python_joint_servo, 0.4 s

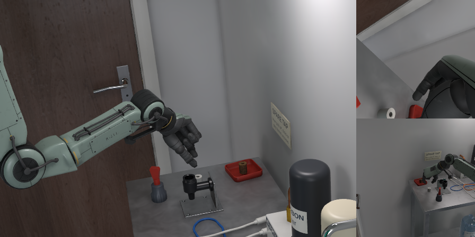R joints -29 -1 103 18 -60 -65, 501 293 93, 44 -6 -90, 13 99 0, 21, tips 19 28 149, 20 84 150, 8 52 90, -14 48 80. Torso joints 822. Camera 467 -1144 821, 1 92 -39, 99 -6 -12
arm.servo_j([-0.515, -0.025, 1.789, 0.313, -1.051, -1.138])
arm.gripper.move(0.021)
arm.move_thumb(0.019, 0.028, 0.149)
arm.move_index(0.020, 0.084, 0.150)
arm.move_middle(0.008, 0.052, 0.090)
arm.move_ring(-0.014, 0.048, 0.080)
torso.move(0.822)

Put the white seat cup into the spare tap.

arm.servo_j([-0.558, -0.067, 1.831, 0.227, -1.021, -1.007])
arm.move_thumb(0.020, 0.029, 0.149)
arm.move_index(0.020, 0.083, 0.150)
